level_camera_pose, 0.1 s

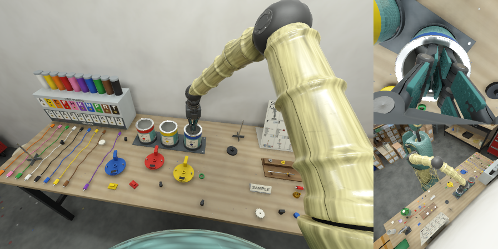R 35 673 701, 0 100 -1, 100 0 10, 7. Base. Camera 817, 0 68 73, 100 0 0
R509668425500600499600500510007 B500500500

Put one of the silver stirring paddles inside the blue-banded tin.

R509668425500600499600500510000
